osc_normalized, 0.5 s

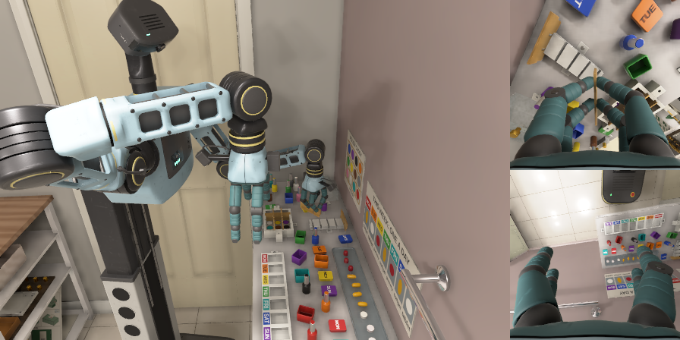R 364 -305 456, 0 0 -100, 0 100 0, 112, tips 19 -66 131, 19 66 131, -19 66 131, -19 -66 131. L 485 267 96, 1 0 -100, -68 -73 -1, 0, tips 18 7 130, 19 -7 131, -19 -6 131, -19 8 131. Base. Camera 467 -841 831, -15 87 -46, 99 14 -5

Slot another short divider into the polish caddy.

[0.000, 0.000, 0.000, 0.000, 0.000, 0.000, -1.00, 0.000, 0.000, 0.000, 0.000, 0.000, 0.000, 0.000, 0.000, 0.000, 0.000, 0.000, 0.000, -0.263, 0.004, -0.007, 0.000, -0.002, 0.551, 1.00, 0.000, 0.000, 0.000, 0.000, 0.000, 0.000, 0.000, 0.000, 0.000, 0.000, 0.000, 0.000, 0.000, 0.000, 0.000]
